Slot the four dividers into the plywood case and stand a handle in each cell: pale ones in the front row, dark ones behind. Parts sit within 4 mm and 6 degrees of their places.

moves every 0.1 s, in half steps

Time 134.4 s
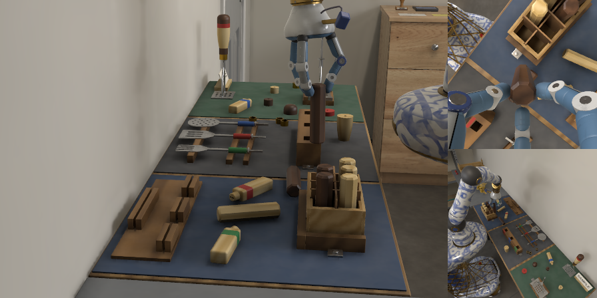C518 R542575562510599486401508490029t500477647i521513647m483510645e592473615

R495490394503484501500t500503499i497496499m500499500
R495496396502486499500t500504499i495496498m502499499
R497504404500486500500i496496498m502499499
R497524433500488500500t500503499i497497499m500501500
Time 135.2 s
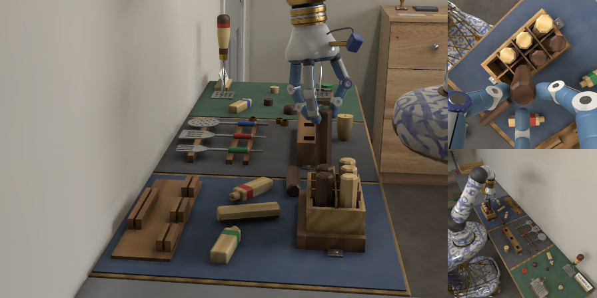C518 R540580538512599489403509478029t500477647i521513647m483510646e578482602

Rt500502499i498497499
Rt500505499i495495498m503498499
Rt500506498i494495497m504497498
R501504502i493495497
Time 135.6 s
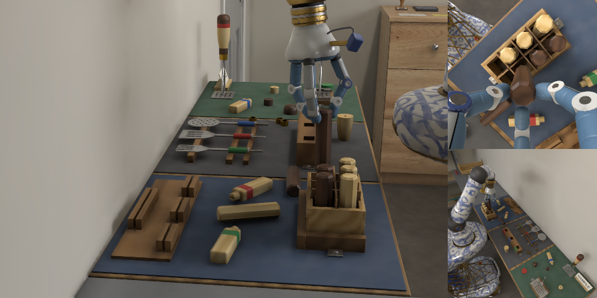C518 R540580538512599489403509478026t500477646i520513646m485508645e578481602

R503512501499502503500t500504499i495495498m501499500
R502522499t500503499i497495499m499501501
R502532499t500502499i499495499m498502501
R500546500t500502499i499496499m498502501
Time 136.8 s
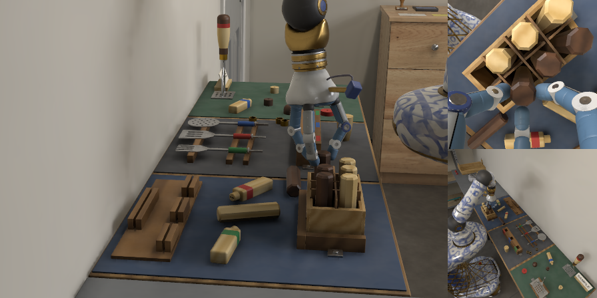C518 R541599538511599489403508478025t500477646i520513646m486508644e570489600

R502504499i495494498m501500500
R505512497
R505516497t500504499i497494498m499501501
R501512497i497495498
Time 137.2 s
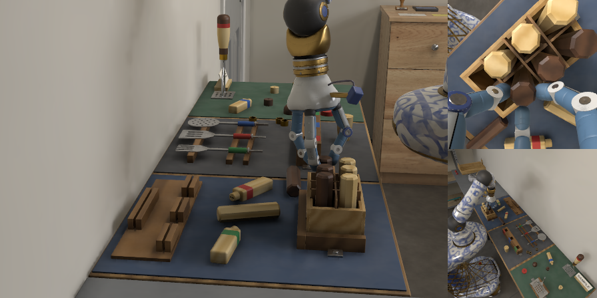C518 R541601538511599489403508478026t500477647i520513646m486508644e570490599

R500506500t500502499i498497499
R499502503t500501500i500501500m501500500
Rt500499499i501501500m500500499
R497500504t500498500i501501500m499501500
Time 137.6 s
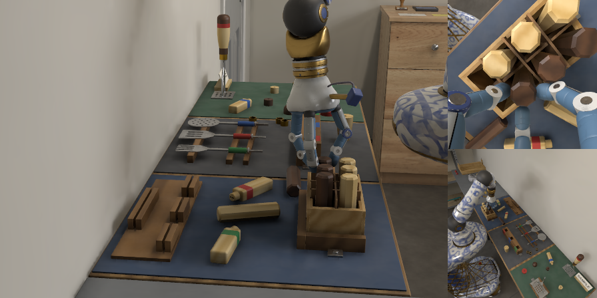C518 R541602538511599488403508478028t500476646i521514646m486508644e569490599

R497500504t500498500i502501500m497501500
R497498504t500497500i503501500m497502500
Rt500496500i504501500m493504501
Rm493504502
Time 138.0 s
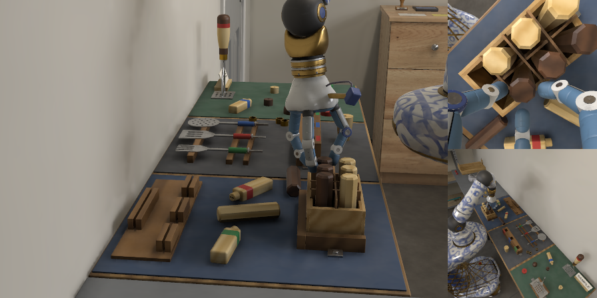C518 R541602539511599489403508478036t500472646i524515646m481511645e569490599

Ri501500500m493504502
hold
Ri500499500
R498486501t500501500i499499500m500499500
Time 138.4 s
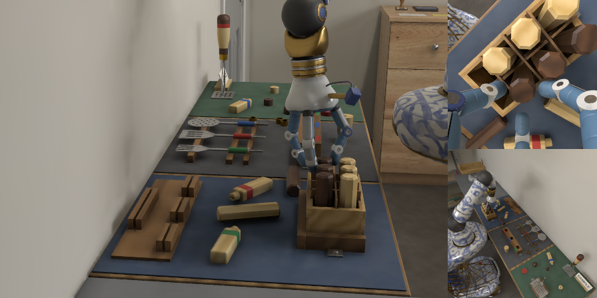C518 R541601539511599489403508478041t500471646i525515646m476514646e569490599

R498458501503500496500t500504499i495496499m505497499
R482450500506500490500t500501500i500499500m500500501
R445484497513500481500i500500501
R421534497517498474500i501501501m498501501
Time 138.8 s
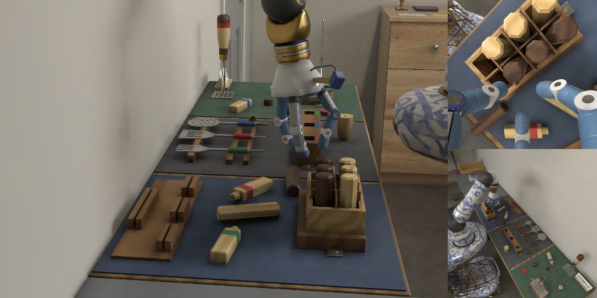C518 R534596539520598495404519479038t500473646i524513647m477513647e567492598

R426570497519498471500
R448582498519498475500
R473576499515500484500
R489556501509500491500
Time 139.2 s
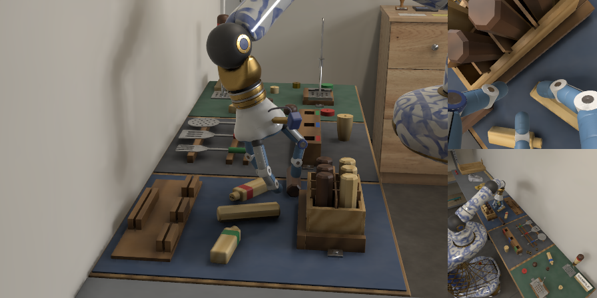C518 R525611539536593506409536482039t500473646i524514647m477513647e555516587

R496528502
R500510500502500499500
hold
hold
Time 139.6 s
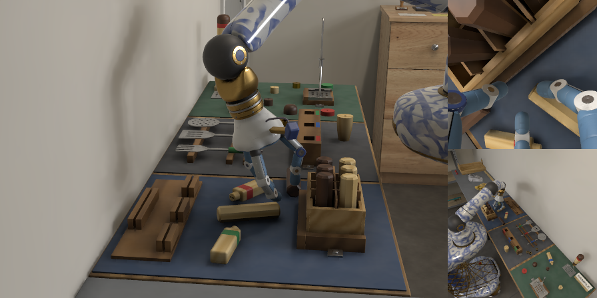C518 R524613539537593507409538482039t500473646i524514647m477513647e554520585

R497512499
R495526498
R496536497
R500536500t500502500i497498499m503498499
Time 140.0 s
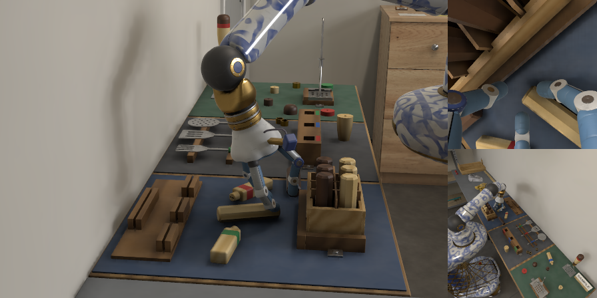C518 R524619539537593507409538482038t500473646i523514647m477513647e553523584

R501530502t500501500
R500520500t500502500i497498499m503498499e495516504
R500510500t500503500i498499500m502499500
Rt500501499i498499499
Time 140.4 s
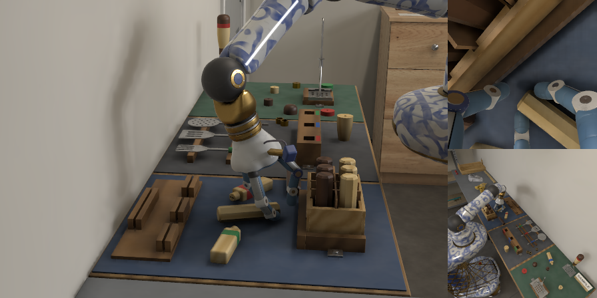C518 R524623539537593507409538482033t500476646i521512646m479512646e552527584

Rm502500499
Rm502500499
hold
Rt500500501
Ri498500500
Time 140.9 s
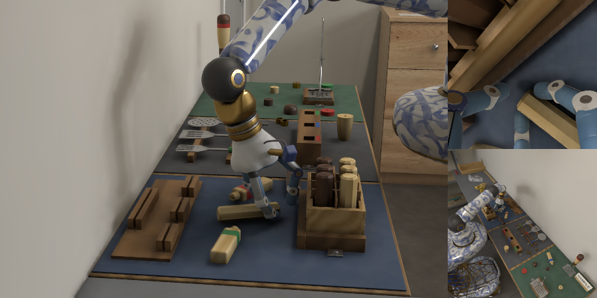C518 R524623539537593507409538482033t500475646i521511646m479512646e552527584

hold
R500492500499500503500
R500464500496500511500
R497434499496500520500
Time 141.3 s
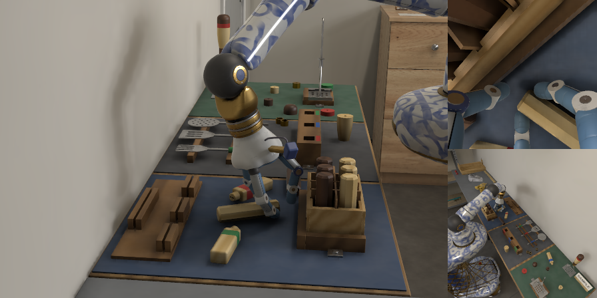C518 R523620539534594506408534482033t500475646i521512646m479512646e553523585

R496414500494500529500
R493412499494500534500
R490418498493500537500
R490430498494500534500
